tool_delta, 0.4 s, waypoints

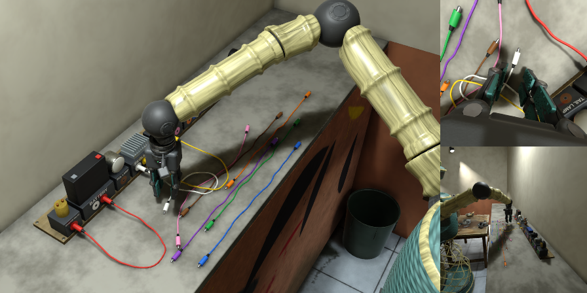R -137 981 921, 0 100 1, -98 0 20, 33. Base. Camera 2053, 0 67 74, 100 0 0

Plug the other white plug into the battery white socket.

R505495525500500501484 B500500500
